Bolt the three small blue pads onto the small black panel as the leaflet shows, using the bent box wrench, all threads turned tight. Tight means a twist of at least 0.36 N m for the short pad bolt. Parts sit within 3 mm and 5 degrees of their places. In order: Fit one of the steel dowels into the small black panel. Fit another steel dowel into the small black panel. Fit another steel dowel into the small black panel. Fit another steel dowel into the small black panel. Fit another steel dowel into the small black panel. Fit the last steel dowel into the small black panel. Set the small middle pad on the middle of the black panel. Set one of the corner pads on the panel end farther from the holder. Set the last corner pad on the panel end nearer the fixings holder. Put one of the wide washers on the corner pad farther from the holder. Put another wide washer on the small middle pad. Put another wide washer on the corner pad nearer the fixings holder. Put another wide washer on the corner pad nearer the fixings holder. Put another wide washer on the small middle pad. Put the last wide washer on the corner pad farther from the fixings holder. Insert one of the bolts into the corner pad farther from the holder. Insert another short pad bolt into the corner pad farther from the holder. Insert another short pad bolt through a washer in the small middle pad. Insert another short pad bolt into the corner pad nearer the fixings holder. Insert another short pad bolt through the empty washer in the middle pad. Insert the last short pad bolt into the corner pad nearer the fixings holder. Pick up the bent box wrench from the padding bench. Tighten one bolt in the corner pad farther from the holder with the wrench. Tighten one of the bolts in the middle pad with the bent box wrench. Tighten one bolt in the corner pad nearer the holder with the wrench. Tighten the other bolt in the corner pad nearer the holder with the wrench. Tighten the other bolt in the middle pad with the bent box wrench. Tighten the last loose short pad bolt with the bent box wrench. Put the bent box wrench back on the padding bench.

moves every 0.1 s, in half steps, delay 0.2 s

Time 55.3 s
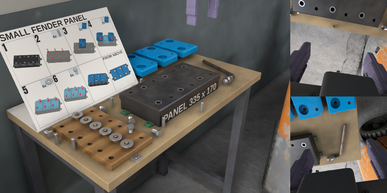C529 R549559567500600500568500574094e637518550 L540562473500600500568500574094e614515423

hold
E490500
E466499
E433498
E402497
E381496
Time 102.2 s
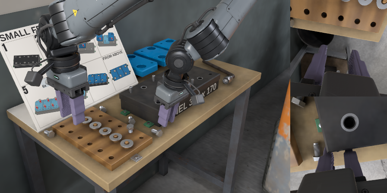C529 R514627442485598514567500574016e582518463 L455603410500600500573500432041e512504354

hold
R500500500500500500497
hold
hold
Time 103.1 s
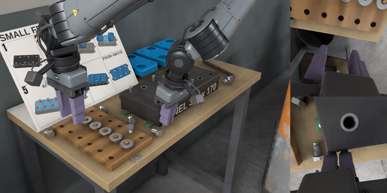C529 R514627441485598514568500574008e582518463 L455603410500600500573500432041e512504354

R504442493
R503422500500502500500
R524428535500514500500e546488523
R551446575501528499500e564482539
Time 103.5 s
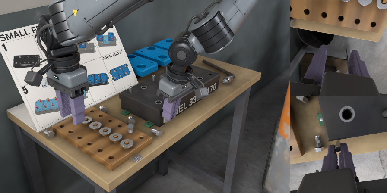C529 R515617440485598513568501574008e588516463 L455603410500600500573500432041e512504354

R567466601501536499500e572476545
R572482606500538500500e572468548
R572488606500538500500e569464548
R572486606501538501500e565460546
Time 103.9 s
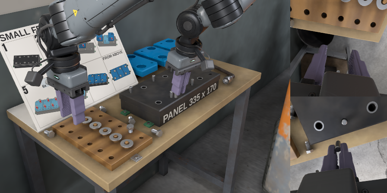C529 R527606456488598516582500558008e604511473 L455603410500600500573500432041e512504354

R570486604501538501500e562456546
R572486603500538500500e558450542
R570486601500538500500e555446539
R566490597500536500500e547450533
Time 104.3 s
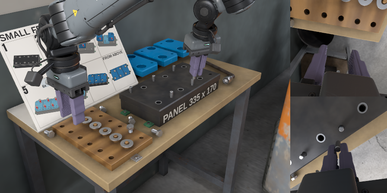C529 R542603480493598519595501531008e618500483 L455603410500600500573500432041e512504354

R551506575500528500500e528466518
R535526549500520500500e510488505
R518542525
R505544506500504500500
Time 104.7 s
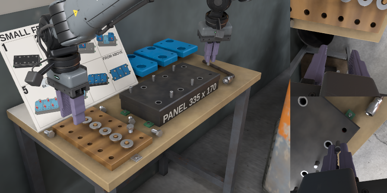C529 R555603499498598520600500507008e625493488 L456603410500600500573500432041e512504354

R500528500
hold
hold
hold
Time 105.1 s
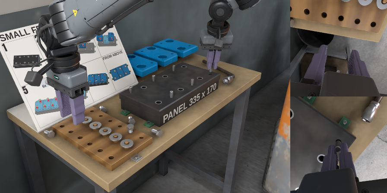C529 R556611501499598520600501504008e623496486 L455603410500600500573500432041e512504354

hold
hold
R500504500
R499510499501498499500
R499512499
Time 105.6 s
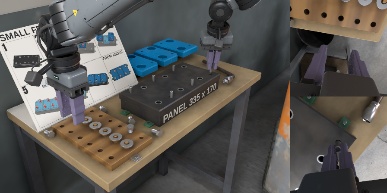C529 R557611501499598520600500504008e622496486 L455603410500600500573500432041e512504354

R500512500
R500514500
R500516500
R500516500
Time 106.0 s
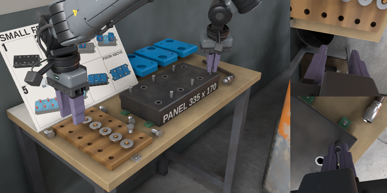C529 R556614500499598521600500505008e621497486 L455603410500600500573500432041e512504354

R500514500
hold
hold
R500502500500500500515
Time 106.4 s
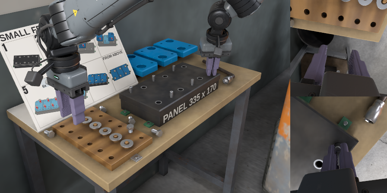C529 R556616500499598521600500505008e620499485 L455603410500600500573500432041e512504354

hold
hold
hold
hold
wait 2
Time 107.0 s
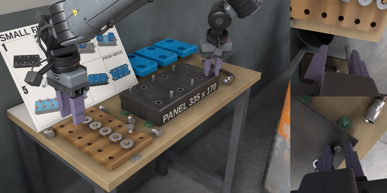C529 R556617500499598521600500505023e620499485 L455603410500600500573500432041e512504354

R500500500
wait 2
R500474500
R500454506499502501540
R495468532497514500540
R484492565497526500540e490510498
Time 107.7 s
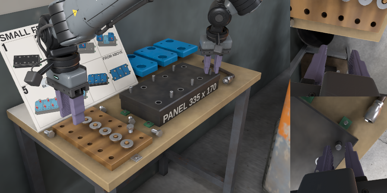C529 R556611501499598520600500504023e622496486 L455603410500600500573500432041e512504354

R474508590496534501540
R475514605493540501540
R475512608491542503540
R472508608491542503530
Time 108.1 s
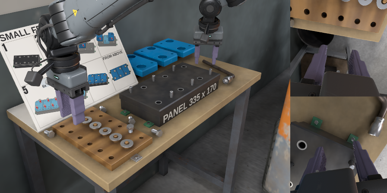C529 R552612520503599516598500479064e616502482 L456603410500600500573500432041e512504354

R472506608493542501500
R471504609494542503500
R471504609494542503500
R471504609493542504500
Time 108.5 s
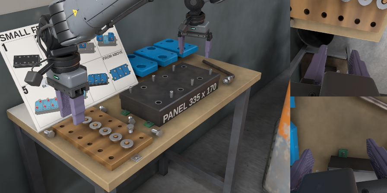C529 R545614544505599509586500448094e595516480 L455603410500600500573500432041e512504354

R471504609494542505500e410530568
R471504609497542506500
R472504611498542504500
R471504607497540506500
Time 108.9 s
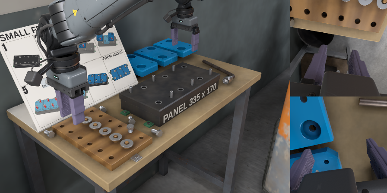C529 R539615568503600503564500423094e574524494 L455603410500600500573500432041e512504354

R476502588497534506500
R484500565497524503500
R492500532500512500500
R498500510
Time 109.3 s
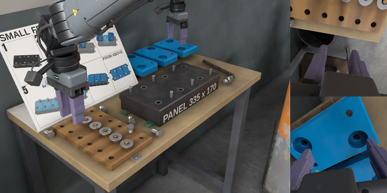C529 R533615588500600499543499410094e561522512 L455603410500600500573500432041e512504354

hold
hold
R503516503
R504534502500502500500
